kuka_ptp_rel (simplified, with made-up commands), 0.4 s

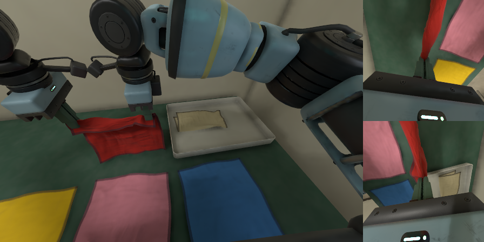R joints 136 2 -83 83 98 -97 -13, 485 64 210, 10 2 -99, 99 8 10, 2. L joints 130 53 -75 113 99 -106 -23, 471 259 211, 9 1 -100, -99 -10 -9, 2. Torso joints 344. Base. Head -5 45. Camera 216 -7 447, 70 -6 -71, -9 -100 0

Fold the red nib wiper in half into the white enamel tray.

R: PTP_REL {A1 3.13, A2 0.47, A3 1.63, A4 2.45, A5 2.03, A6 -1.49, A7 2.62}
R: GRIP(0.0)
L: PTP_REL {A1 6.92, A2 0.94, A3 -2.83, A4 1.90, A5 4.09, A6 0.14, A7 1.70}
L: GRIP(0.0)
SET_torso({t1 1.0})
